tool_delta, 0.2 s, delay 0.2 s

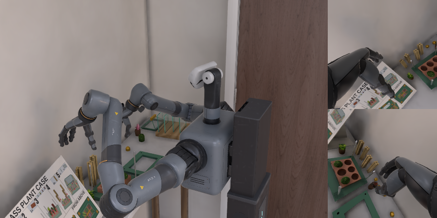R -221 811 1612, -1 100 -1, -99 -1 -10, 36, tips 17 20 124, 26 73 124, 6 73 125, -13 40 67. L -327 684 1298, 0 100 1, 88 0 -47, 96, tips 17 13 122, 29 -106 123, 6 -107 125, -18 -107 121. Camera 1015, -1 39 92, 100 3 0

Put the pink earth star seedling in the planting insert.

R395478518500500542499t500500500i500499500r500501500 L500500500500500500500
